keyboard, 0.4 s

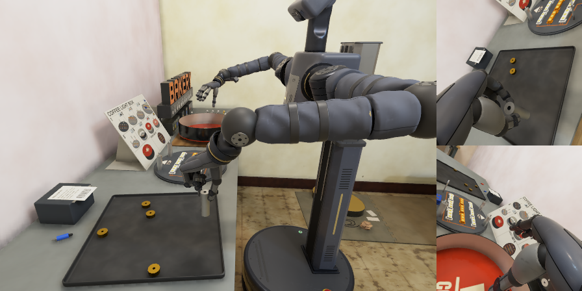R -55 295 1384, -25 90 -36, -51 -44 -74, 96, tips 15 -12 123, 21 106 124, 4 106 125, -13 107 122, -28 104 102. L -32 333 522, -1 100 1, 78 1 -63, 8, tips 15 -29 124, 16 -61 125, 6 -44 67, -10 -40 59, -21 -40 53. Base. Camera 504, 0 37 93, 100 0 0

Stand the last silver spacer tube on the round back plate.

L> a1 w109 e7 x8 middle 0 0 -2 ring -1 -1 0 little 0 -1 -1
